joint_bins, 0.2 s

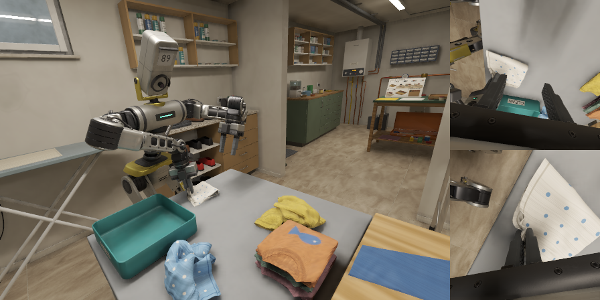R joints 97 36 -120 131 68 -63 156, 316 -102 17, 12 8 -99, 82 55 15, 5. L joints 76 28 -64 98 91 -94 -32, 433 37 171, -6 -34 -94, 98 -18 0, 60. Torso joints 339. Base. Camera 926 -660 460, -56 77 -31, 82 56 -7

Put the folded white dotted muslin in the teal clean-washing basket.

131 129 131 129 133 126 126 15 128 128 128 128 128 128 128 139 128 128 128 128
